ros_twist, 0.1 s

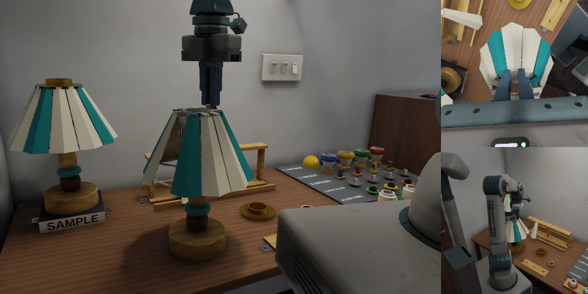R 395 279 1089, 2 -2 -100, -74 -67 0, 11. Base. Camera -206 389 1157, 94 -21 -26, -21 -98 2

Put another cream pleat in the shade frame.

twist: {linear: {x: -0.002, y: -0.001, z: -0.017}, angular: {x: 0.00, y: 0.00, z: 0.00}}
gripper: {position: 0.008}
cmd_vel: {linear: {x: 0.000, y: 0.000}, angular: {z: 0.00}}
